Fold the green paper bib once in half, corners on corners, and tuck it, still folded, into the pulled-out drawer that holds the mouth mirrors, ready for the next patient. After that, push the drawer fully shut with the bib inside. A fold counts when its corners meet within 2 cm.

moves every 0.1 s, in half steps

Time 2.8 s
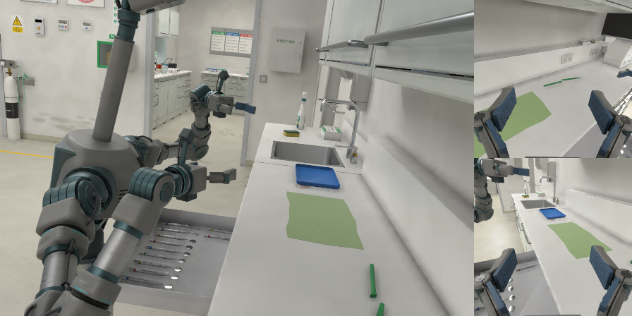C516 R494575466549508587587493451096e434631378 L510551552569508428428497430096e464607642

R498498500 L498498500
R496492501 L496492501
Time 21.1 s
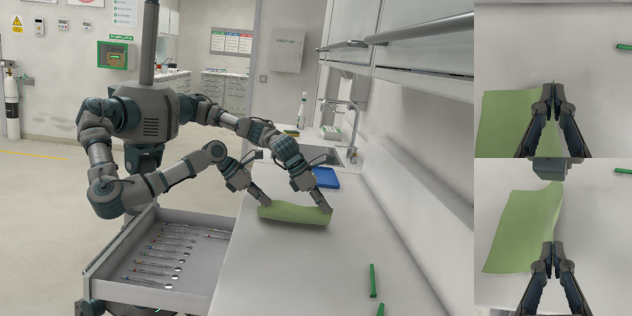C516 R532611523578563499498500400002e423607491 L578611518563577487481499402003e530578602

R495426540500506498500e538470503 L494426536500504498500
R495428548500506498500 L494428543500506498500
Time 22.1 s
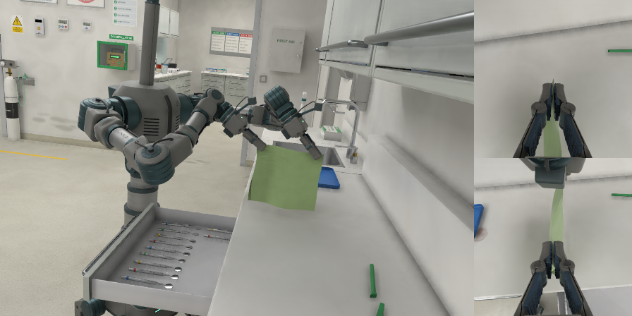C516 R527578557580558485482499402002e451584501 L571578545564573476466499406003e543566630

L495486514
hold
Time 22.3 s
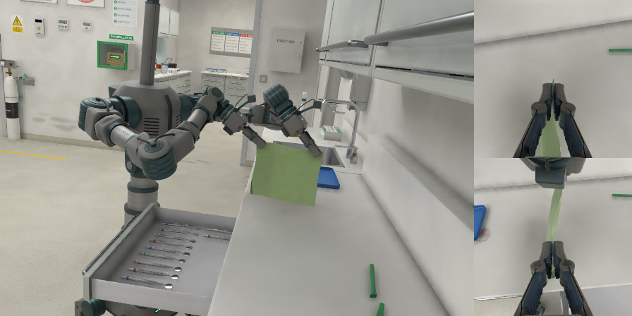C516 R527577558580558485482500402002e452581502 L571578546564573476465500406003e544566632

hold
R496496499500500500500 L496496499500500500500
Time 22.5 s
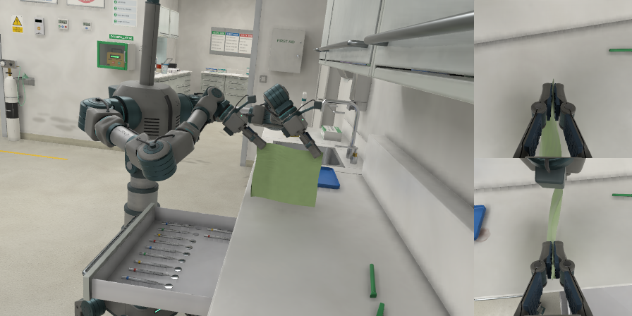C516 R527578557580558485482500402002e452582502 L571578545564573477465500406003e544566631

hold
hold
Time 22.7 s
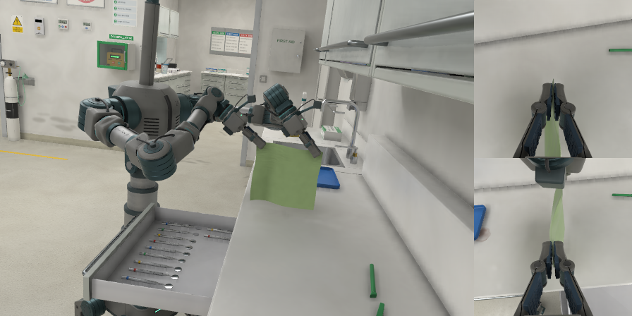C516 R527577558580558485482500402002e452581502 L571578546564573476465500406003e544566632

hold
R498498499 B498497501
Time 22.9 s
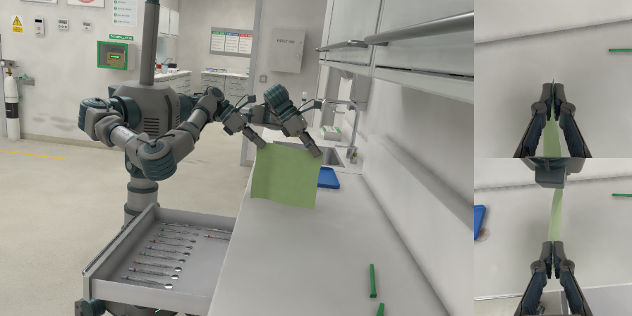C516 R527577558580558485482500402002e452581502 L571578546564573476465500406003e544566632

B493489502
B487478504
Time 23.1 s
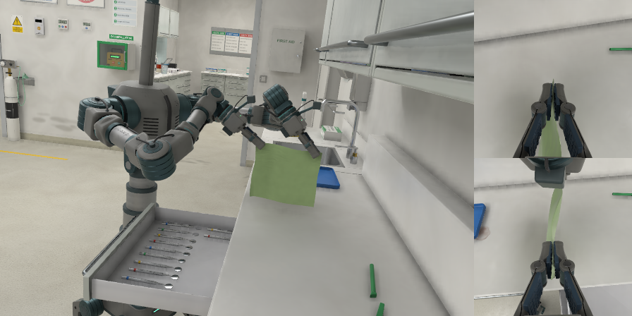C516 R525578558580559485482499402002e450581501 L570578546564573476466499406003e542566631

B481468506
B476459508
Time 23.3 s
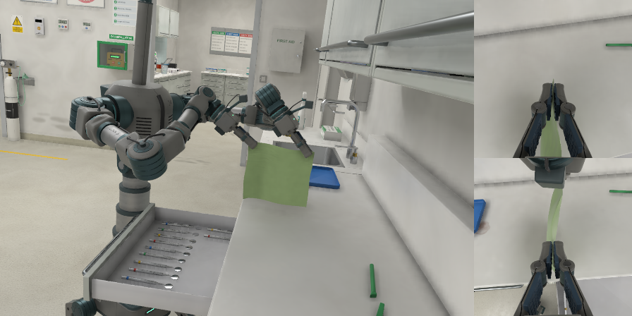C516 R517578556580559486483499401002e443582498 L562578544564573477467499406003e534565629

B472452509
B470448510
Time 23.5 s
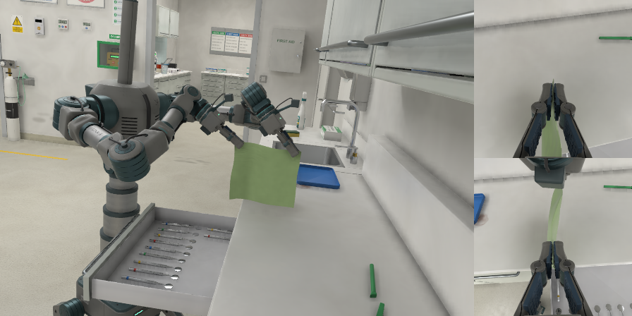C516 R505577551580558487485500401002e434582493 L550578540565573478468500405003e523565625

B468445511
B467444512
